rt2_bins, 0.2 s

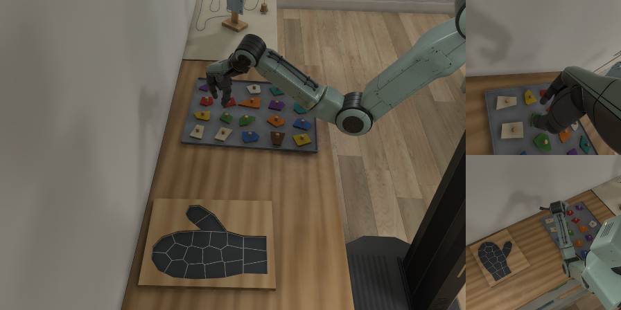R 682 -220 138, 1 -1 -100, 63 -77 1, 16, tips 19 30 148, 21 77 150, 8 52 89, -13 49 79. Base. Camera 586 976 1046, 3 -72 -70, -100 -5 1

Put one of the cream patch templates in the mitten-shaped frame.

0 138 131 117 127 129 114 226 128 130 128 128 129 128 128 128 129 128 128 128 128 128 128
